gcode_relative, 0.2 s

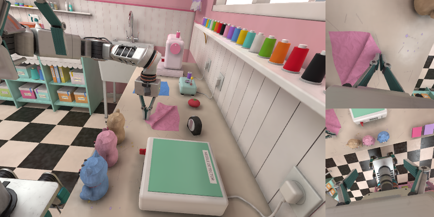R 419 -6 1176, 0 0 -100, 0 -100 0, 144. L 605 316 857, 0 0 -100, -99 15 0, 4. Camera 656 -328 1296, 3 85 -52, 100 3 9

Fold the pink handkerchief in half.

T1 G91 G1 X0.0 Y0.0 Z0.0 A0.0 B0.0 C0.0 S144.0
T2 G91 G1 X2.3 Y-1.1 Z-0.2 A0.0 B0.0 C0.0 S5.5
